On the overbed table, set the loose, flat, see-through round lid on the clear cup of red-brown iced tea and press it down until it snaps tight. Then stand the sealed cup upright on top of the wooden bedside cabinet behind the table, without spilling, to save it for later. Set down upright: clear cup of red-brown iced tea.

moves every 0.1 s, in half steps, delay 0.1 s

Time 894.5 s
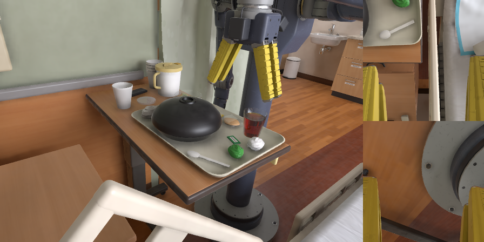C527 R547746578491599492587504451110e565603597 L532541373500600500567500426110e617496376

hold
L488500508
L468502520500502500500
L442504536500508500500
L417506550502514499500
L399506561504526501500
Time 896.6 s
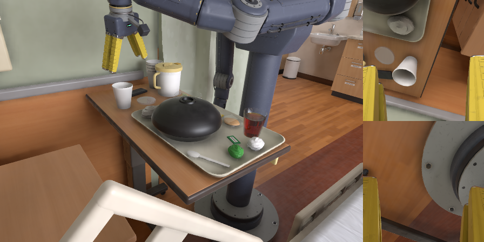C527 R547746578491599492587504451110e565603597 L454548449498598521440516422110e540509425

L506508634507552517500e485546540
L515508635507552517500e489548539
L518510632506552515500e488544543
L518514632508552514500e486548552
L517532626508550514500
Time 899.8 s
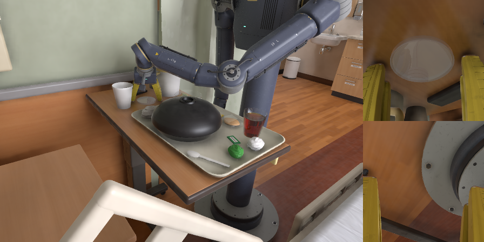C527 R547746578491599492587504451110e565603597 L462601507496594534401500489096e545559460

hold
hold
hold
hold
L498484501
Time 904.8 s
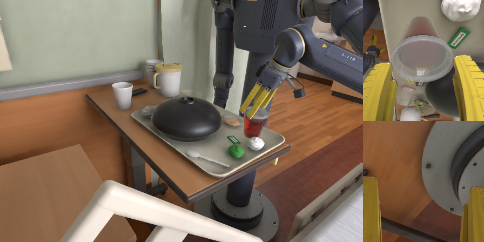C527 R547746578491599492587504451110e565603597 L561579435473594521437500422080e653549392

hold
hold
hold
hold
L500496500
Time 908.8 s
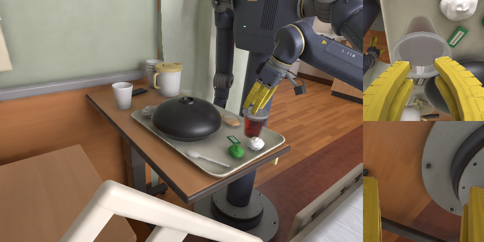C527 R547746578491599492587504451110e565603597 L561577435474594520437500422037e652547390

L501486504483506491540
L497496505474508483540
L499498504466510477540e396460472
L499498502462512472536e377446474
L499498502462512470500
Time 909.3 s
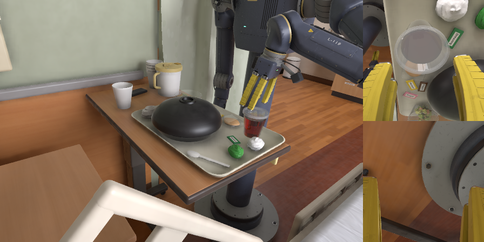C527 R547746578491599492587504451110e565603597 L561573436485599505433494426086e637539385

L500498500462512470500
L499498502462512470500
L499498504464512469500e357394505
L501498504465512467500e355390518
L501498504467510466500e356390534
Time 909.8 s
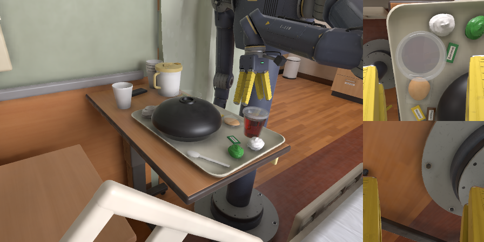C527 R547746578491599492587504451110e565603597 L561573437509596473423489437110e603518381

L501498502467510466500e358400550
L501498502467510466500e361408566
L501498504469508465500e374428575
L499498504474506470500
L497500505481504478500
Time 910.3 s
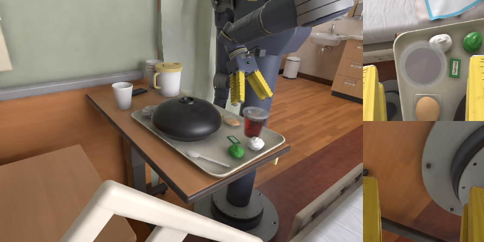C527 R547746578491599492587504451110e565603597 L561573437532577444416496446110e568494395

L499500504490502488500
hold
hold
hold
L503516495
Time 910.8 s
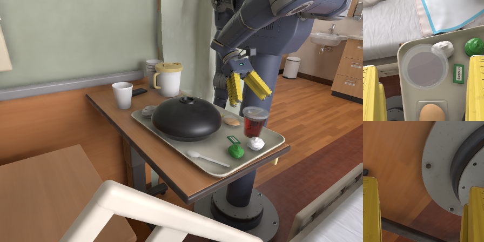C527 R547746578491599492587504451110e565603597 L561573438538568437415500448110e559491402

L507532488
L510546485
L508548485e519552486
L507542489e517548487
L506530492
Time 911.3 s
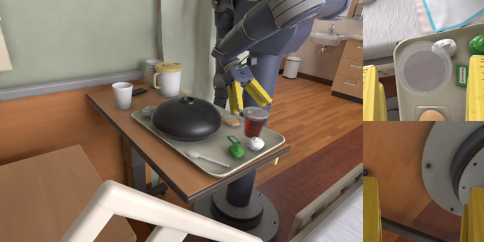C527 R547746578491599492587504451110e565603597 L562581435538568437415500448110e561499400

L501516498
hold
hold
L500500500500500500470
hold
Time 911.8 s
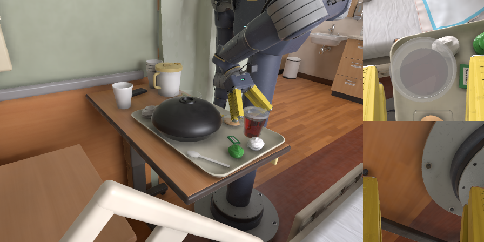C527 R547746578491599492587504451110e565603597 L563585434538568437415500448110e563503399

hold
hold
hold
hold
L500498500
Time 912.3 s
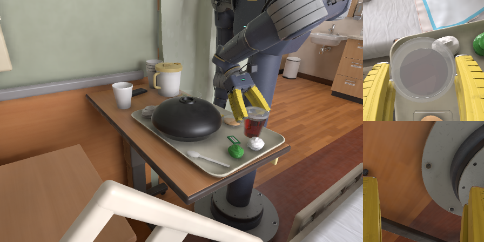C527 R547746578491599492587504451110e565603597 L563585434538568437415500448082e563503399

L500494500
L500488500
L500484500
L500482500
L500486500
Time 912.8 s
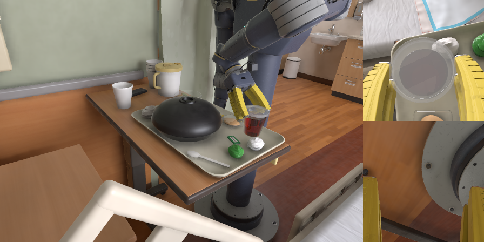C527 R547746578491599492587504451110e565603597 L563583434538568437415500448081e563501399

hold
hold
hold
L496482499
L488462495
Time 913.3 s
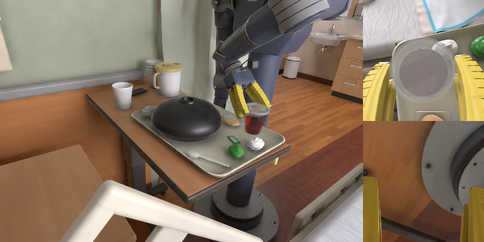C527 R547746578491599492587504451110e565603597 L563582434538568437415500448081e563499399

L473442485500502500500e508448493
L456436471500504500500e511434495
L435444457500514500500e512436497
L416458448500524500500e511456495
L410476441498532501500e512482492
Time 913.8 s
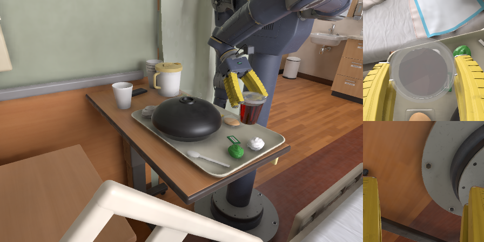C527 R547746578491599492587504451110e565603597 L554569429535568436412500452081e565486398

L410490441498538501500e519510486
L410498443498542501500e523526481
L411502445501542502500e529538477
L411500445501542502500e532540476
L411500445499542502500e540560472
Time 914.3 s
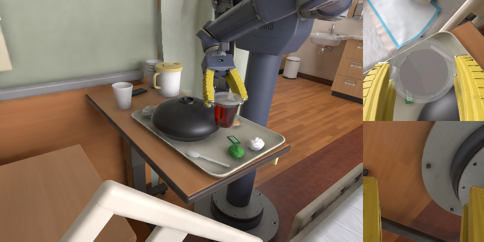C527 R547746578491599492587504451110e565603597 L531566414514568428402501481081e570488394

L408502444499542502500e548586471
L411506445499542502500e553606476
L413506444499542502500e551606483
L413508444499542502500
L411510445499544502500
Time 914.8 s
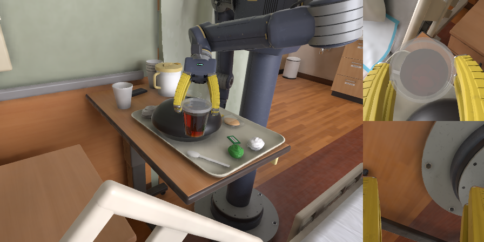C527 R547746578491599492587504451110e565603597 L509567400489569428401501516081e580508389

L413514446499544502500
L413516446499544502500
L413518446499542502500
L411520447499542502500
L412524451501542502500
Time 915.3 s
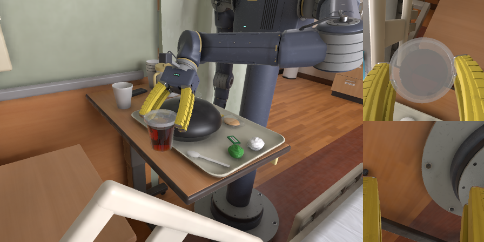C527 R547746578491599492587504451110e565603597 L486570386465569437413501550081e585518388

L414526450501542502500
L414530450501542502500
L414540450501538502500
L414552450501534502500
L422568454499522502500
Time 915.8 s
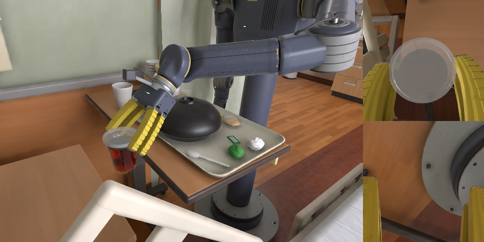C527 R547746578491599492587504451110e565603597 L464578372445569453435501576081e581520391

L434580459499512502500
L448588472
L463584480
L481574491
L491558497
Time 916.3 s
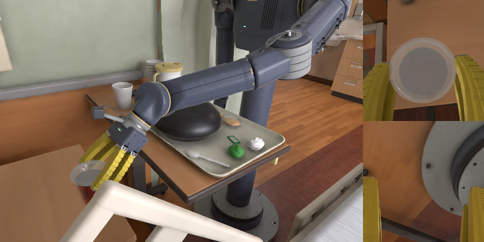C527 R547746578491599492587504451110e565603597 L449597362440569459444500583081e564529404

L498542501
L499530502
L499524502
L500518500
L500512500
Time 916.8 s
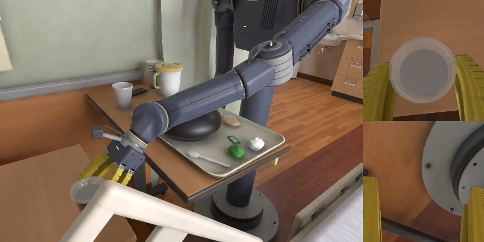C527 R547746578491599492587504451110e565603597 L447607362440568459444500583081e559535412

hold
L501506502500500500500
hold
hold
L501506502502500499520
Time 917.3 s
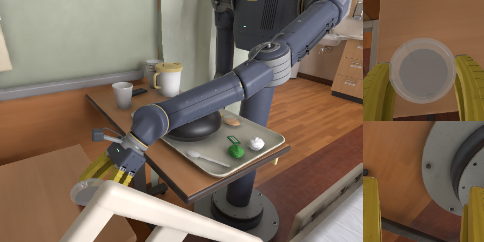C527 R547746578491599492587504451110e565603597 L448608362439568459444500583081e559536412

hold
hold
hold
hold
hold
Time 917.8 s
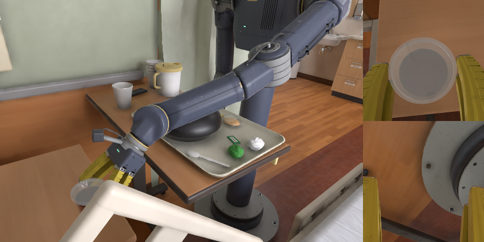C527 R547746578491599492587504451110e565603597 L448609362439568459444500583092e559536413

L502498499
L507488504
L515474510
L526456517
L532440522501500498500
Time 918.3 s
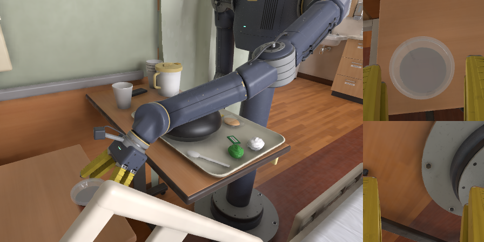C527 R547746578491599492587504451110e565603597 L449607363439568459444500583104e562535409

L533426521504500493500e548446442
L533424521509502487500
L531424520510502485500
L528428519510500485500
L522440517509500489500
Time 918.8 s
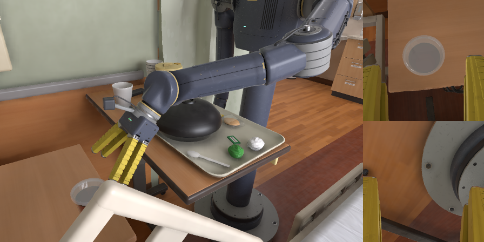C527 R547746578491599492587504451110e565603597 L457589368444574462444500583104e573523396

L514456513506500492500
L508478506
hold
hold
hold
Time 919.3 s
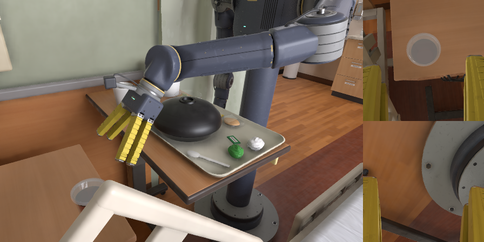C527 R547746578491599492587504451110e565603597 L461580371448578465444500583104e576515392

hold
hold
hold
hold
hold
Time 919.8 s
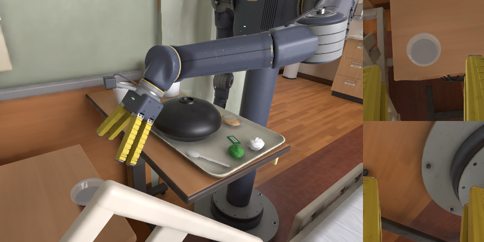C527 R547746578491599492587504451110e565603597 L461580371449578465444500583104e575515393

hold
hold
hold
hold
hold
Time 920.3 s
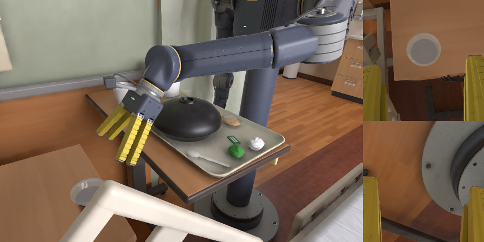C527 R547746578491599492587504451110e565603597 L461580371449578465444500583104e575515393

hold
hold
hold
hold
hold
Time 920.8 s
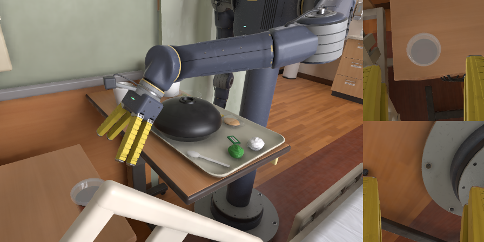C527 R547746578491599492587504451110e565603597 L461580371449578465444500583104e575515393

done
